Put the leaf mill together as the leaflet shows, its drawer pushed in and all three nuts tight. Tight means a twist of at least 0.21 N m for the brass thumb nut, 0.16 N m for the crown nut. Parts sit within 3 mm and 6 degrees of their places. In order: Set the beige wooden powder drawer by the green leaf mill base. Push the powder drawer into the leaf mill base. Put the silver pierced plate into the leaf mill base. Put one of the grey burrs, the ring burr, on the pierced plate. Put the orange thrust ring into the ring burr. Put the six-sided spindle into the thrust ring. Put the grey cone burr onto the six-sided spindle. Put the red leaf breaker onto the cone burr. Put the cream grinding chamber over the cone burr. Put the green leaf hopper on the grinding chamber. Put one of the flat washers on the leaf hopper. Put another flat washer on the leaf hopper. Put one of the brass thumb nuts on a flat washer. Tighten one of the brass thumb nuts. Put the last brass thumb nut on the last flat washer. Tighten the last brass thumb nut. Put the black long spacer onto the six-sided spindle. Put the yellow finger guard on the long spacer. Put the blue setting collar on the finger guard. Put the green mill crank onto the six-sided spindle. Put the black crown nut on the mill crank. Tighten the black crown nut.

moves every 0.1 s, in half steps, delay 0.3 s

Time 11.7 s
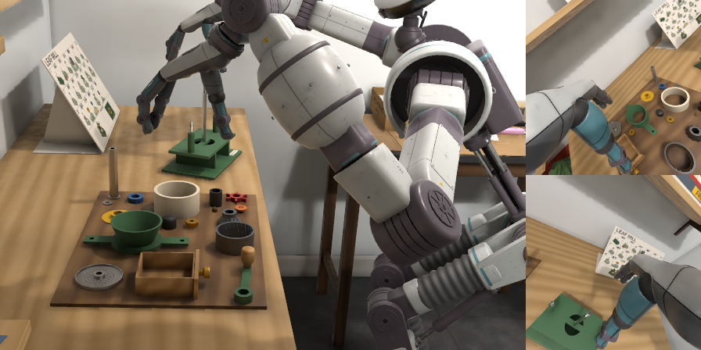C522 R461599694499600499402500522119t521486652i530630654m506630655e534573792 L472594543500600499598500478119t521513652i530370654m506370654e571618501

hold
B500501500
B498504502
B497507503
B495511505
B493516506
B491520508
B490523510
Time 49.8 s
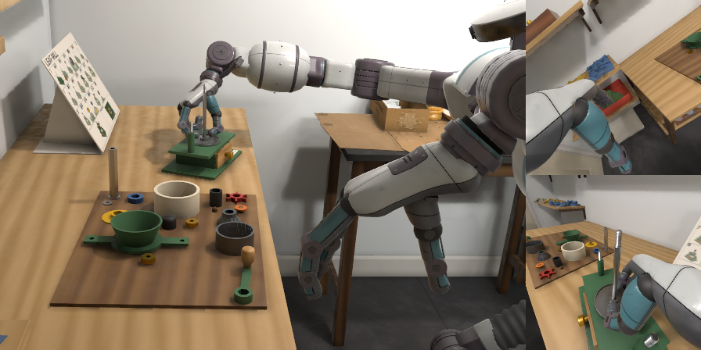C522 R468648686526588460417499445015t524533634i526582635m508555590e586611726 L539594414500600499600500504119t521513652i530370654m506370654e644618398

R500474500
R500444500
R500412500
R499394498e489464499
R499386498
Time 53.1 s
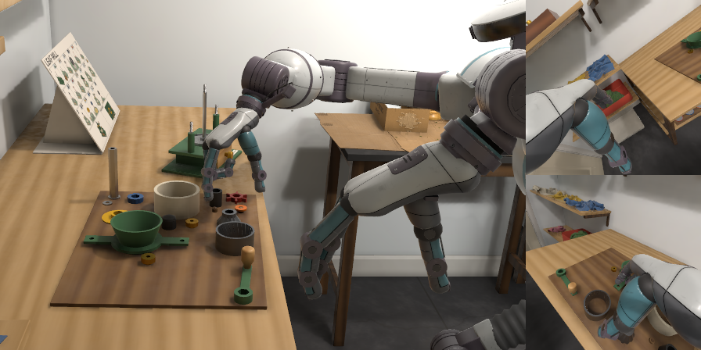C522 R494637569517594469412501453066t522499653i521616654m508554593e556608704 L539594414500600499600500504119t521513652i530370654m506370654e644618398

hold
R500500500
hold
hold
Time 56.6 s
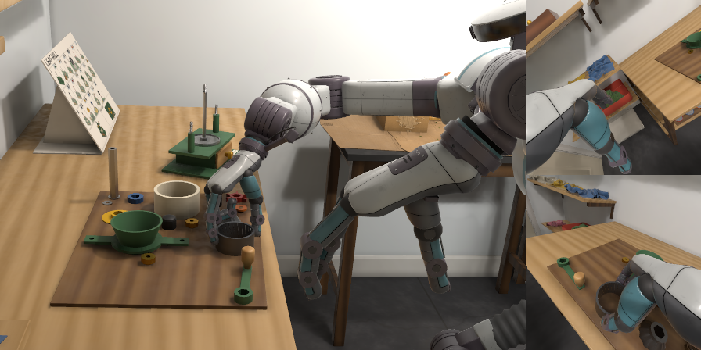C522 R496656561516594470411500454046t522514653i521606655m509554585e553618697 L539594414500600499600500504119t521513652i530370654m506370654e644618398

R500482500m500501497
R500468500
R499454504
R497442511m500501498
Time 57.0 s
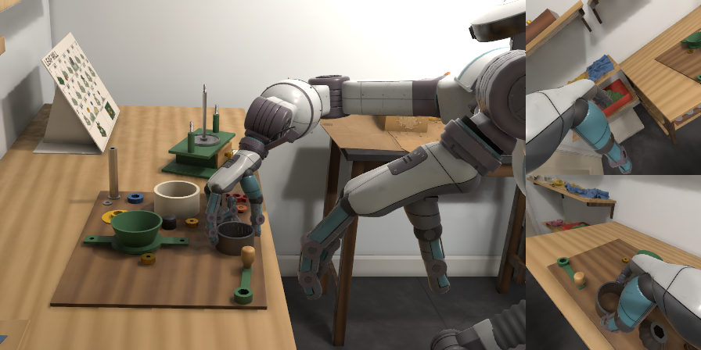C522 R496656561516594470411500454046t521514653i521606655m509554581e553618697 L539594414500600499600500504119t521513652i530370654m506370654e644618398

R491440536e512466524
R483444571500502500500e532464543
R478450599e548468558
R477454609499502498500e555472560
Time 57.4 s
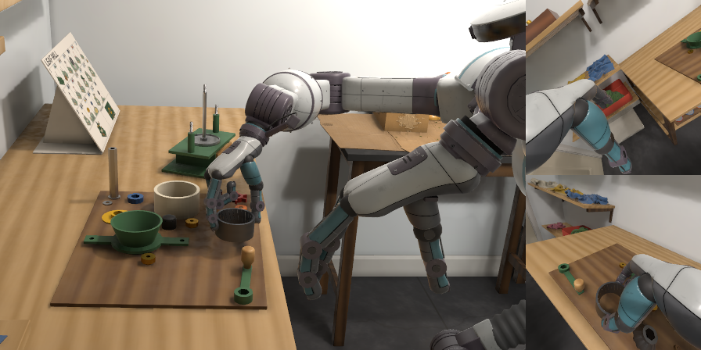C522 R495646564515594469411499454047t521514653i521606655m509556578e553613699 L539594414500600499600500504119t521513652i530370654m506370654e644618398

R474456608e553474554
R474452606499502498500e552474548
R475452604e548476543
R478450605502502499500e547478539
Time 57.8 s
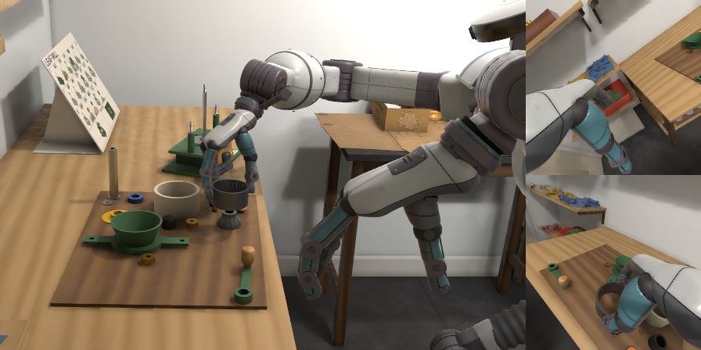C522 R491638582515594469411500455047t521513653i521606655m509556578e561609708 L539594414500600499600500504119t521513652i530370654m506370654e644618398

R478448605e547478537
R480448604500502500500e543478532
R479448603e541480529
R479446603500502500500e535480524
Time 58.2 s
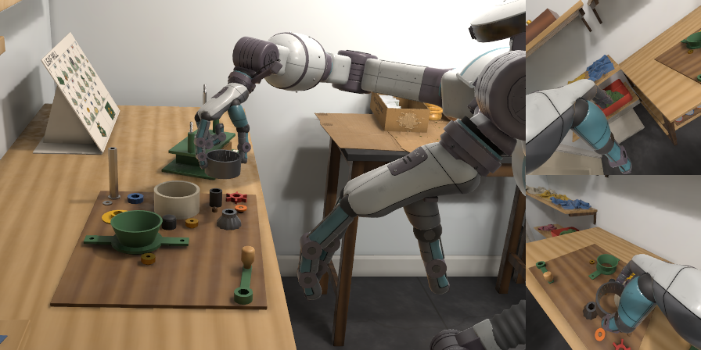C522 R486629603515594469410500456047t521514653i521606655m509556578e571604717 L538594414500600499600500504119t521513652i530370654m506370654e644618398

R479446603e530482519
R479448603502502499500e527484518
R479446603e524482514
R479448603500502500500e520484511
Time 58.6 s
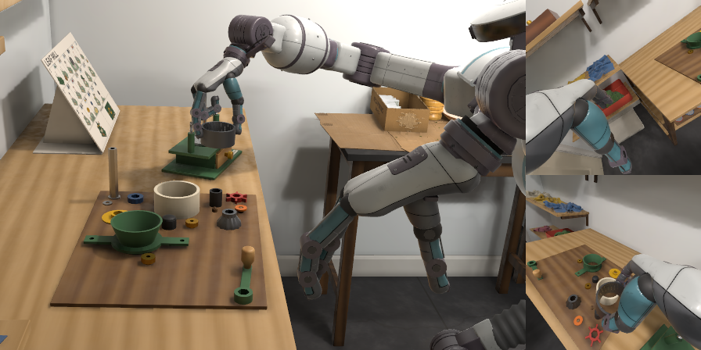C522 R481619624515594469410500457047t521513653i521606655m509556578e580600724 L538594414500600499600500504119t521513652i530370654m506370654e644618398

R479446603500502500500e515484509
R480450604t505535494e510486506
R479446603e502484501
R479448603500502500500e500484500
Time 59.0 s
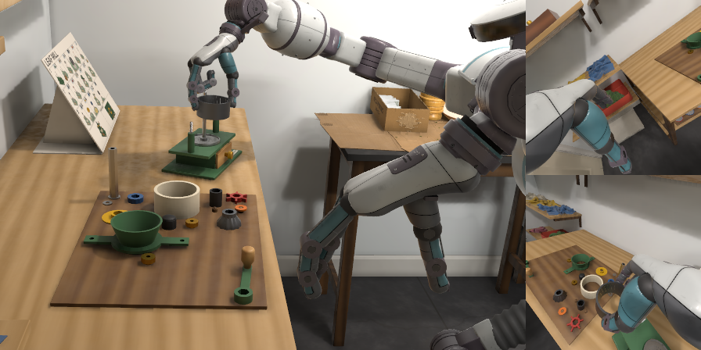C522 R477609644515594469409500458047t520514653i521606655m509556578e585597727 L539594414500600499600500504119t521513652i530370654m506370654e644618398

R480456604e500484500
R479468609
R479494601502502499500
R482528583
